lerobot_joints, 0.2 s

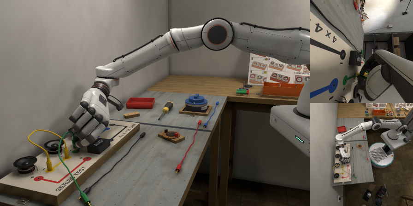R joints 14 70 46 -87 -91 35, 865 45 854, 65 40 -64, -46 88 8, 0, tips 25 51 155, 26 78 158, 9 64 90, -15 61 80, -31 59 73. Torso joints 504. Base. Camera 641 865 1232, -4 -96 -29, -100 4 -2
{"j1.pos": 13.5, "j2.pos": 70.3, "j3.pos": 46.0, "j4.pos": -87.4, "j5.pos": -91.0, "j6.pos": 34.9, "grip.pos": 0, "thumb_x.pos": 25.1, "thumb_y.pos": 51.2, "thumb_z.pos": 154.7, "index_x.pos": 26.2, "index_y.pos": 78.4, "index_z.pos": 157.8, "middle_x.pos": 9.5, "middle_y.pos": 64.2, "middle_z.pos": 89.8, "ring_x.pos": -14.8, "ring_y.pos": 60.9, "ring_z.pos": 80.5, "little_x.pos": -31.2, "little_y.pos": 58.8, "little_z.pos": 73.0, "t1.pos": 504.2, "forward.pos": 0.0, "left.pos": 0.0, "turn_left.pos": 0.0}

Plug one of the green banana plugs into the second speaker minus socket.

{"j1.pos": 13.5, "j2.pos": 70.4, "j3.pos": 45.8, "j4.pos": -87.5, "j5.pos": -91.1, "j6.pos": 35.1, "grip.pos": 0, "thumb_x.pos": 26.1, "thumb_y.pos": 55.5, "thumb_z.pos": 152.3, "index_x.pos": 26.9, "index_y.pos": 74.1, "index_z.pos": 155.7, "middle_x.pos": 9.5, "middle_y.pos": 64.1, "middle_z.pos": 89.9, "ring_x.pos": -15.0, "ring_y.pos": 61.1, "ring_z.pos": 80.4, "little_x.pos": -30.5, "little_y.pos": 58.7, "little_z.pos": 73.0, "t1.pos": 504.2, "forward.pos": 0.0, "left.pos": 0.0, "turn_left.pos": 0.0}
